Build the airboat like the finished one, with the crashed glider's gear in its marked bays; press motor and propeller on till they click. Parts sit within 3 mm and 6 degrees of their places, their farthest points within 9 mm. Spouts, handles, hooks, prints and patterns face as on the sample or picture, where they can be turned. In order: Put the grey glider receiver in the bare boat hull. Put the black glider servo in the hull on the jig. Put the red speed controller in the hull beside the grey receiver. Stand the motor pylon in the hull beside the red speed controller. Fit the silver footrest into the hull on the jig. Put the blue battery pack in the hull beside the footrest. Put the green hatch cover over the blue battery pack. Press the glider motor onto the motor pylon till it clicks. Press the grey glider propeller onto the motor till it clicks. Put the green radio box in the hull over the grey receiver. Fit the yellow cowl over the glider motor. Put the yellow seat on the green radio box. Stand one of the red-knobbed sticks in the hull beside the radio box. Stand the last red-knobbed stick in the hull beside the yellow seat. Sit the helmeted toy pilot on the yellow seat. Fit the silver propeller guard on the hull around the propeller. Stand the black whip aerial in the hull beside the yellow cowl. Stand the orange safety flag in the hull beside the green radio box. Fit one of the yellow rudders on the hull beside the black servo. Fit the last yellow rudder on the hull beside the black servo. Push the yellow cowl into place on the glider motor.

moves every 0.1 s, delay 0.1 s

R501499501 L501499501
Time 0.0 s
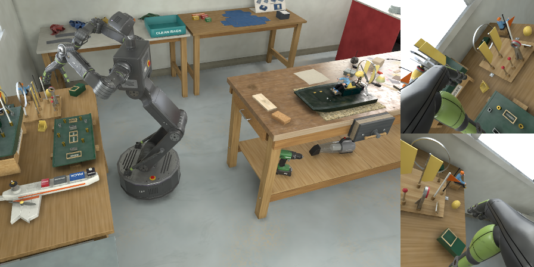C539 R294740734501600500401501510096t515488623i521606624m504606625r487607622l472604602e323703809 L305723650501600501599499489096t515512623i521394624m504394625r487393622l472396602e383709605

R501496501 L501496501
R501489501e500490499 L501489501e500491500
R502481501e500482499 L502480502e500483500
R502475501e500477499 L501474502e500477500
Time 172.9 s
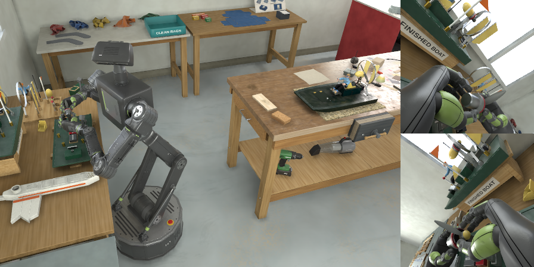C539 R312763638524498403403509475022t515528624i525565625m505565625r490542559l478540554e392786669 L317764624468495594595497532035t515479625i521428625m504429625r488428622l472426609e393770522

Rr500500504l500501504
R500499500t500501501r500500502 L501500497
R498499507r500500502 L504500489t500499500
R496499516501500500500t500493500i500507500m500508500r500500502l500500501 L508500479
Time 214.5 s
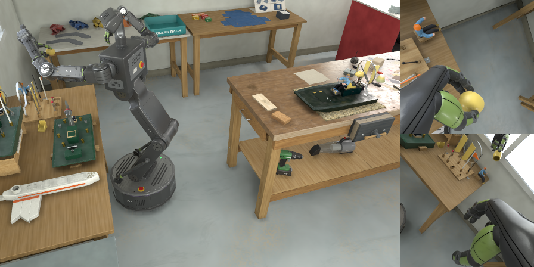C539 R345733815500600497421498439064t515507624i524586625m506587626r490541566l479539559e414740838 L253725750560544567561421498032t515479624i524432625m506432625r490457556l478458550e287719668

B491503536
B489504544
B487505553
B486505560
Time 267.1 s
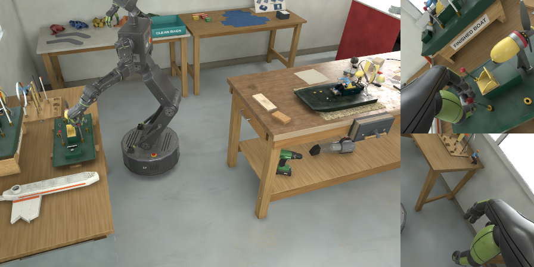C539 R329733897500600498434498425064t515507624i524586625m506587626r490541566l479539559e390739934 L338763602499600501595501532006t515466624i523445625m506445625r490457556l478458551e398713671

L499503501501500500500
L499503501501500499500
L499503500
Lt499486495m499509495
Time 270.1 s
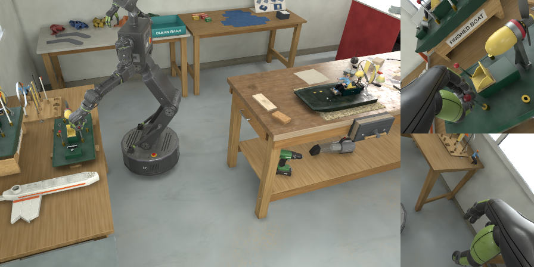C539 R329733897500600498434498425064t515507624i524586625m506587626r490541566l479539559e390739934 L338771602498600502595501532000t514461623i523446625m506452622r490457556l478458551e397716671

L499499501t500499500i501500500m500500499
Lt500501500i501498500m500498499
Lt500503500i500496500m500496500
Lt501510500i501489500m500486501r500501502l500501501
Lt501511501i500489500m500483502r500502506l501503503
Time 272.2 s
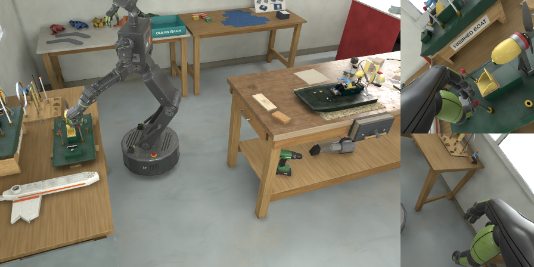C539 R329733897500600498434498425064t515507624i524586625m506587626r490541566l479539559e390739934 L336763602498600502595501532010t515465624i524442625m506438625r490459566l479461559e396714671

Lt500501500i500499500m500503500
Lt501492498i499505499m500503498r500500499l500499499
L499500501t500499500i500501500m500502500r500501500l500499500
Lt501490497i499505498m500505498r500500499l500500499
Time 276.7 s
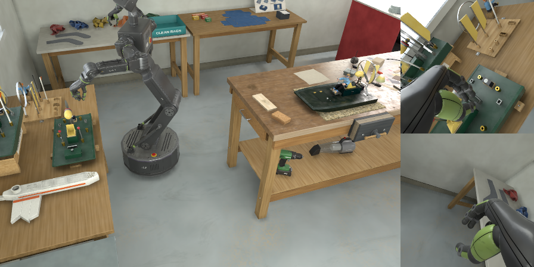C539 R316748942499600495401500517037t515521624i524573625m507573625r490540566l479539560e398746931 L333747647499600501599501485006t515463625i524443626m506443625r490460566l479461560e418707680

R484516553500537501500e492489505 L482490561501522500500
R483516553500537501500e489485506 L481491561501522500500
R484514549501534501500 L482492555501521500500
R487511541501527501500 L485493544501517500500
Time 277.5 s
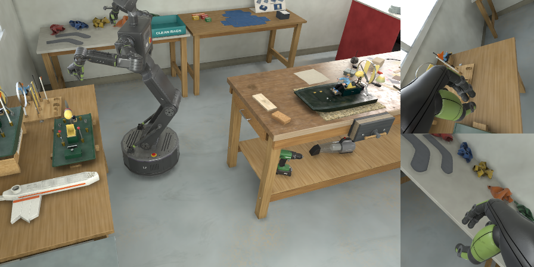C539 R305761981496600497450501587038t515520624i524573625m507573625r490541566l479539560e389732936 L320741691501600501576500435006t515463625i524443626m506443625r490460566l479461560e409708675

R494504515 L482487557501519500500
R497501504500502500500 L484486552501517500500
L491486540501514500500
R501498499 L497488527501510500500
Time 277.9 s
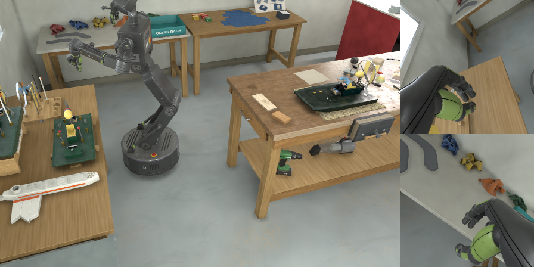C539 R303763988495600497462500593038t515520624i524573625m507573625r490541566l479539560e383734935 L313735714501600501556500417006t515463625i524443626m506443625r490460566l479461560e391710670

L500492513
hold
hold
hold
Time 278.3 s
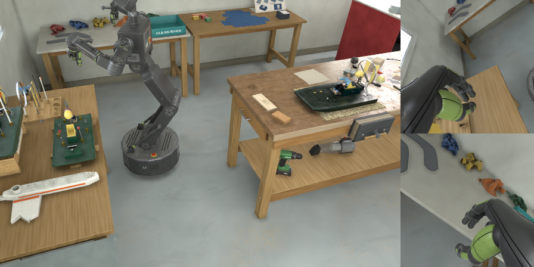C539 R303763988495600497462500593038t515520624i524573625m507573625r490541566l479539560e383734935 L312732722501600501548500413006t515463625i524443626m506443625r490460566l479461560e384711669

hold
L500500499
L500500498
R501499500 L500501497
hold
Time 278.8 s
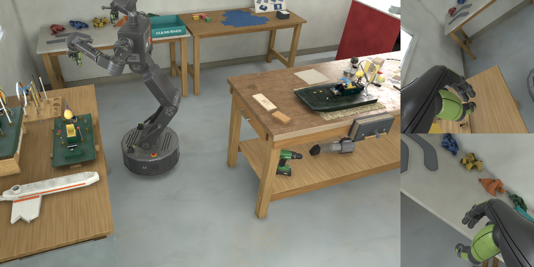C539 R303763988495600497462500593038t515520624i524573625m507573625r490541566l479539560e383734935 L312732721501600501549501413006t515463625i524443626m506443625r490460566l479461560e384711669

hold
hold
B500501502
B501505508
B503510517
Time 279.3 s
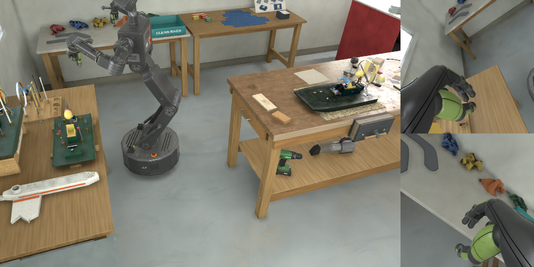C539 R302763988495600497462500592038t515520624i524573625m507573625r490541566l479539560e382734935 L312733721501600501549501413006t515463625i524443626m506443625r490460566l479461560e384711669

L500500497500501500500 B505516526
B506522535
B507527544
B508532553
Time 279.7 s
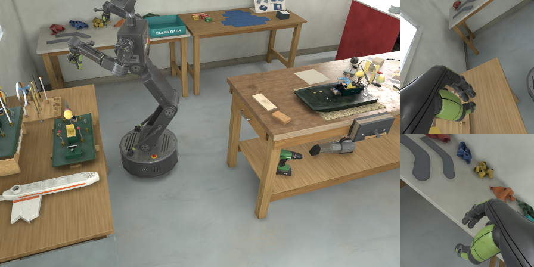C539 R284763972495600497454500589038t515520624i524573625m507573625r490541566l479539560e371734927 L317732707501600501556500417006t515463625i524443626m506443625r490460566l479461560e391711663

B509536560
B509540565
B510543571
R501498499 B511546575
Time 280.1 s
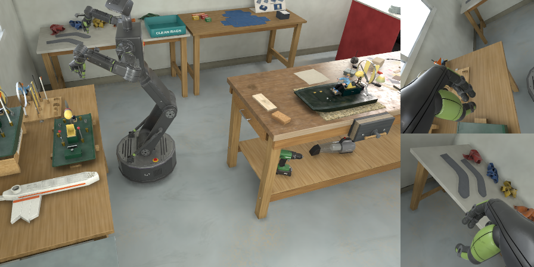C539 R245763927496600496436501577038t515520624i524573625m507573625r490541566l479539560e337734899 L333733674501600501572500430006t515463625i524443626m506443625r490460566l479461560e417711646

B511548579
B511549581
B511550583
B511550582
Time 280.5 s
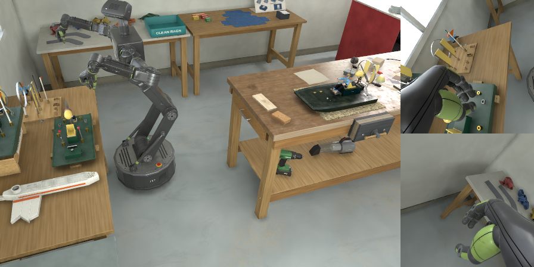C539 R217763875497600495422501562038t515520624i524573625m507573625r490541566l479539560e316734872 L355733646501600502585500447006t515463625i524443626m506443625r490460566l479461560e439711637

B510550581
B510548579
B510546576
B510543571
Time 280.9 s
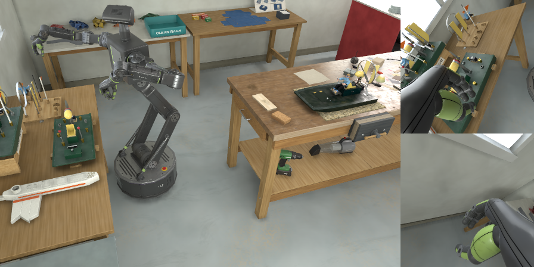C539 R199763809498600495409500542038t515520624i524573625m507573625r490541566l479539560e295734830 L388733621500600502595500469006t515463625i524443626m506443625r490460566l479461560e472711632

B510540566
B509536560
B508531552
B507527544
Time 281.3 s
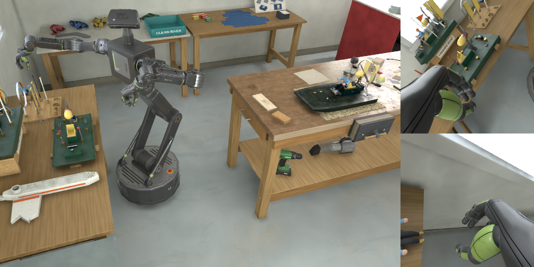C539 R196763755499600495403500524038t515520624i524573625m507573625r490541566l479539560e286734793 L418733606500600502599501487006t515463625i524443626m506443625r490460566l479461560e499711634

B506522536
B504516527
B502510517
B501505508
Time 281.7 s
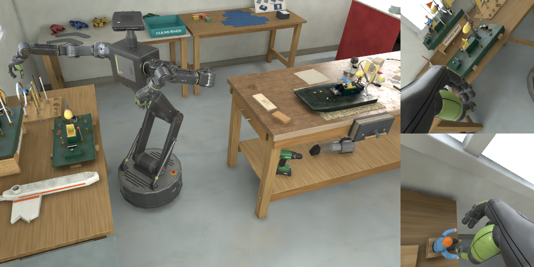C539 R199763728499600494401500514038t515520624i524573625m507573625r490541566l479539560e285734771 L434733601499600502600501497006t515463625i524443626m506443625r490460566l479461560e514711637

hold
hold
hold
hold
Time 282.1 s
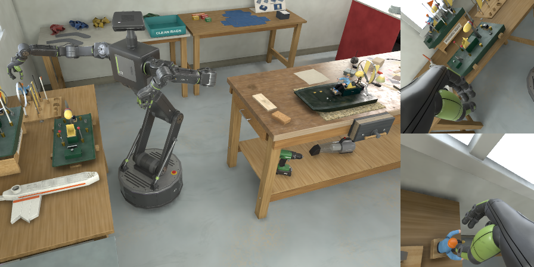C539 R199763726500600494401500513038t515520624i524573625m507573625r490541566l479539560e285734769 L435733602500600502600500498006t515463625i524443626m506443625r490460566l479461560e516711638

hold
R504503500
R506508501501500499500
R506510502
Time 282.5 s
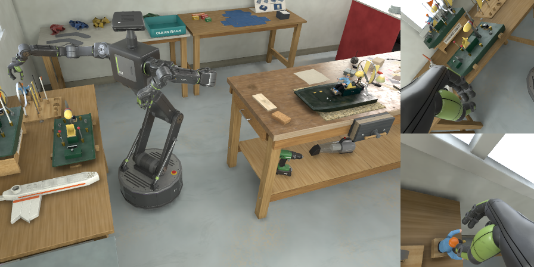C539 R200764726500600494401500513038t515520624i524573625m507573625r490541566l479539560e285734769 L435733601500600502600500498006t515463625i524443626m506443625r490460566l479461560e516711638

R504510501501500499500
R502506500
hold
hold
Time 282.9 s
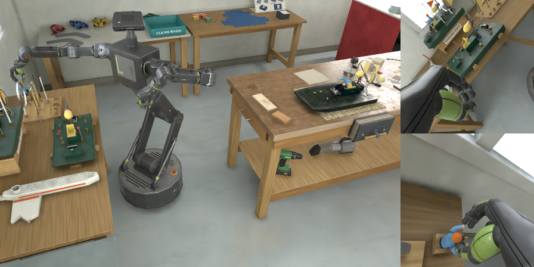C539 R201768727501600495401502513038t515520624i524573625m507573625r490541566l479539560e286735770 L435733601500600502600500498006t515463625i524443626m506443625r490460566l479461560e516711638

R501505500
R501511499
R501515499500501500500
R501515499t500505500i500496500m500495500
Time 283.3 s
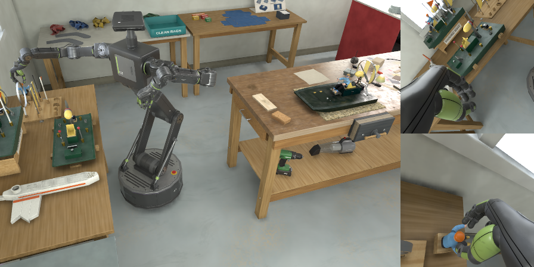C539 R201772726501600495401502514038t515520624i524573625m507573625r490541566l479539560e286736770 L435733601500600502600500498006t515463625i524443626m506443625r490460566l479461560e516711638

R501513500
R501509500t500505500i500496500m500495500
Rt500504500i500496500m500495500
R501500500t500503500i500496500m500495500
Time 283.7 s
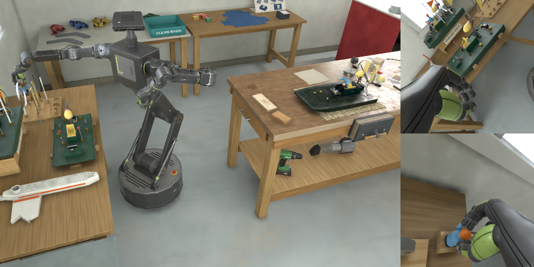C539 R201777726501600495401502514028t515525624i524569625m507568625r490541566l479539560e287738770 L435733601500600502600500498006t515463625i524443626m506443625r490460566l479461560e516711638

Rt500503500i500496500m500495500
Rt500504500i500496500m500495500
Ri500496500m500495500
Rt500504500i500496500m500495500
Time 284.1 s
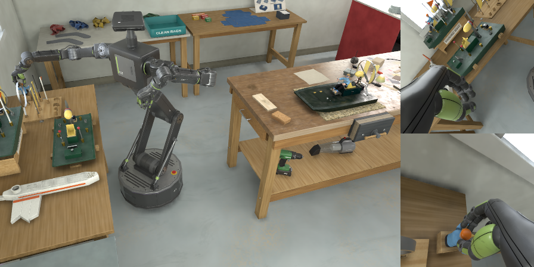C539 R201777726501600495401502514018t515529624i524564625m507561625r490541566l479539560e287738770 L435733601500600502600500498006t515463625i524443626m506443625r490460566l479461560e516711638

Rt500499500i500496500m499500500
Ri500495500m500501500
Ri500495500
Ri500495500
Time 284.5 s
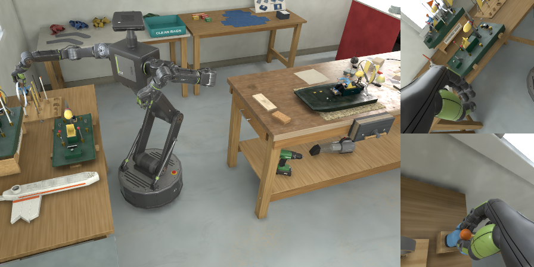C539 R201777726501600495401502514016t515528624i524558625m506561626r490541566l479539560e287738770 L435733601500600502600500498006t515463625i524443626m506443625r490460566l479461560e516711638

hold
Rt500508499i499498499m500496499r500500499l500500499
Rt501513497i499497498m499494497r500500497l500500497
Rl501500497
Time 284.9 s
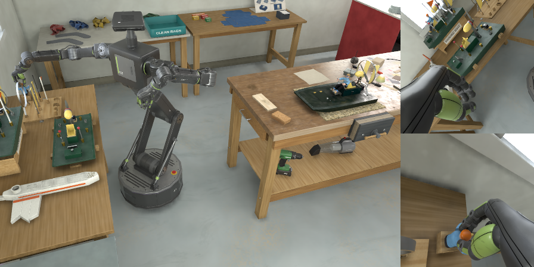C539 R201777726501600495401502514013t515529624i524556626m507560626r490541566l479539559e287738770 L435733601500600502600500498006t515463625i524443626m506443625r490460566l479461560e516711638

Rt501512497i499494498m500494498r500500497
Rt501513496i499493497m500493497r500500497l501501498
Rt501514496i498492497l500500498
Rt501516495i498492497m499491496r500500497l500500498
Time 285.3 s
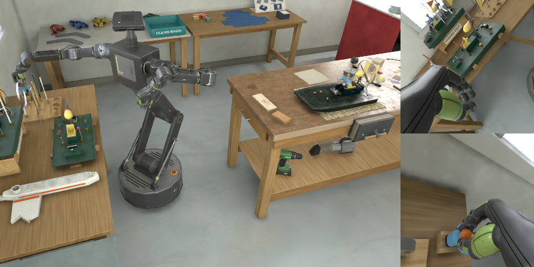C539 R201777726501600495401502514012t515531624i524556625m506560625r490541562l479540556e287738770 L435733601500600502600500498006t515463625i524443626m506443625r490460566l479461560e516711638

Rr500500497l500500498
R500497500m500492497l500501498
R501489500r500501497l500501498
R502478500
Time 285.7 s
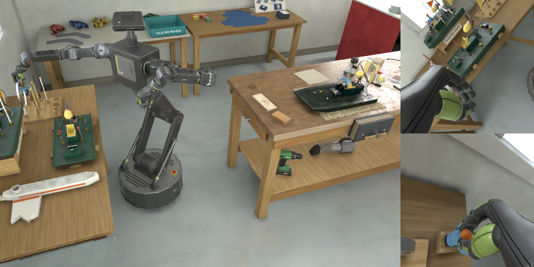C539 R201776726501600495401502514011t515531624i523556625m506560625r491540559l479540553e287738770 L435733601500600502600500498006t515463625i524443626m506443625r490460566l479461560e516711638

R505464497
R509454493500499500500t501516495m499491496r499501499l500501499
R514447486500493500500t501519494i498491497m499490496r499501499
R519445479501487500500t502521493i498489496m499489495l500501499
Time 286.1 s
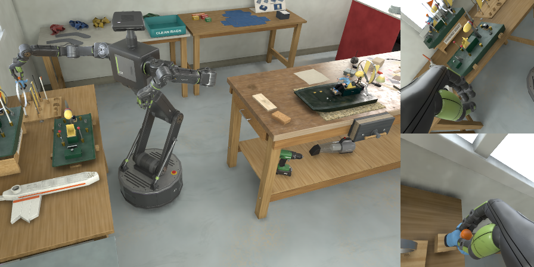C539 R204761724501600495401502512011t515531624i523556625m506560625r490542557l478541552e285734770 L435733601500600502600500498006t515463625i524443626m506443625r490460566l479461560e516711638

R524447473501481500500t502522492m500488495r500501499
R527450468500477500500
R529454464500474499500
R530458461500473499500
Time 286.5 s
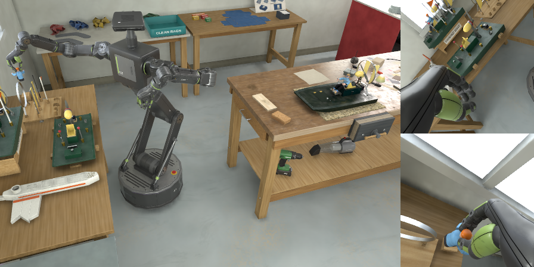C539 R215736710502600497403501478011t515532624i524555625m507560626r490543556l478542551e282729763 L435733601500600502600500498006t515463625i524443626m506443625r490460566l479461560e516711638

R531462459500472499500
R533464457499472500500
R534467455499471500500
R535471454500470499500e494485469
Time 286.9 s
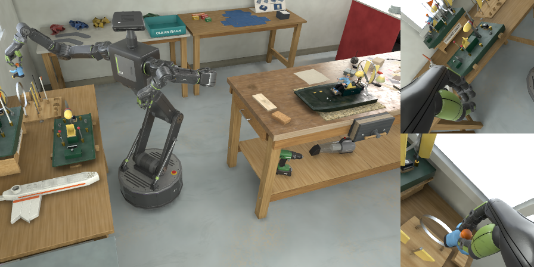C539 R227722694503600498417501444011t515532624i524555625m507560626r490543556l478542551e279728753 L435733601500600502600500498006t515463625i524443626m506443625r490460566l479461560e516711638

R537475453500469499500e495478475
R538477453500469499500e497478476
R539481453500469499500e498482471
R540483452499469499500e500483468 Le500501500
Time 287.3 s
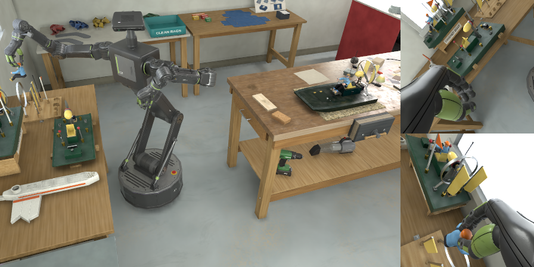C539 R245711671504600501456502410011t515532624i524555625m507560626r490543556l478542551e276718737 L435733601500600502600500498006t515463625i524443626m506443625r490460566l479461560e516711638

R541488452499468500500e502485467
R543490453499468500500e504487462
R545494454500468499500e506486463
R546498454500469499500e509489462
